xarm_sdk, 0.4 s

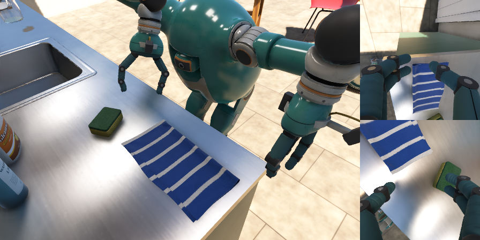R 443 132 121, 43 15 -89, 80 -52 30, 84, tips 0 -51 145, 12 50 147, -12 50 146. L 422 542 135, 22 -1 -97, 97 -4 22, 30, tips 0 24 146, 12 -23 147, -12 -23 146. Camera 719 614 497, -47 -55 -69, -73 68 -4
right.set_servo_cartesian([442.6, 132.3, 120.5, 161.6, -20.1, 63.5])
right.set_gripper_position(567)
right.move_thumb(0.0, -51.3, 145.3)
right.move_index(11.5, 50.0, 146.6)
right.move_middle(-11.5, 49.9, 146.4)
left.set_servo_cartesian([421.8, 542.0, 135.3, 167.1, 0.0, 87.5])
left.set_gripper_position(201)
left.move_thumb(0.0, 24.0, 145.5)
left.move_index(11.5, -23.1, 146.6)
left.move_middle(-11.5, -22.7, 146.4)

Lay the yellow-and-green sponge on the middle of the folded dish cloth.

right.set_servo_cartesian([475.2, 85.5, 133.8, 169.3, -26.4, 46.5])
right.move_thumb(0.0, -51.8, 145.0)
right.move_index(11.5, 50.1, 146.4)
right.move_middle(-11.5, 50.4, 146.1)
left.set_servo_cartesian([418.9, 578.2, 147.5, 170.6, -0.5, 87.9])
left.set_gripper_position(203)
left.move_thumb(0.0, 24.6, 145.6)
left.move_index(11.5, -23.0, 146.7)
left.move_middle(-11.5, -23.2, 146.5)
